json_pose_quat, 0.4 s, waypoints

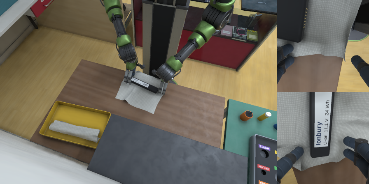R 225 -115 29, 29 -1 -96, 95 -6 29, 68, tips 0 -42 145, 12 43 147, -12 43 146. L 212 100 17, 0 0 -100, -100 6 0, 99, tips 0 59 145, 12 -58 147, -12 -57 147. Base. Camera 763 120 902, -45 -16 -88, -29 96 -2
{"right": {"position": [0.225, -0.115, 0.029], "rotation": [0.106, 0.720, 0.678, 0.104], "gripper": 0.068, "thumb": [0.000, -0.042, 0.145], "index": [0.012, 0.043, 0.147], "middle": [-0.012, 0.043, 0.146]}, "left": {"position": [0.212, 0.100, 0.017], "rotation": [0.001, -0.685, 0.728, -0.001], "gripper": 0.099, "thumb": [0.000, 0.059, 0.145], "index": [0.012, -0.058, 0.147], "middle": [-0.012, -0.057, 0.147]}, "base": [0.000, 0.000, 0.000]}

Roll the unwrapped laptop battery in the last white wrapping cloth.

{"right": {"position": [0.221, -0.114, 0.023], "rotation": [0.082, 0.706, 0.699, 0.079], "gripper": 0.060, "thumb": [0.000, -0.037, 0.145], "index": [0.012, 0.038, 0.147], "middle": [-0.012, 0.039, 0.146]}, "left": {"position": [0.212, 0.100, 0.016], "rotation": [-0.002, -0.686, 0.728, 0.002]}}
